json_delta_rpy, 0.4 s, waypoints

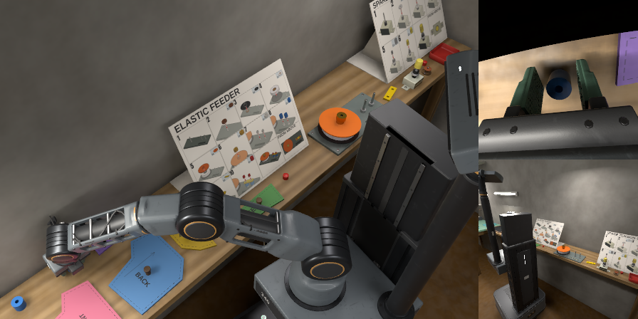R 566 -388 821, 5 -34 -94, -99 -17 0, 44. Base. Camera 531 348 1906, -37 -55 -75, -83 56 0

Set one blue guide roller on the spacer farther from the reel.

{"arm": {"position": {"x": 0.2, "y": -0.1, "z": -0.2}, "grip": 0.04}, "base": {"forward": 0.1, "left": 0.0, "turn_left": 0.0}}
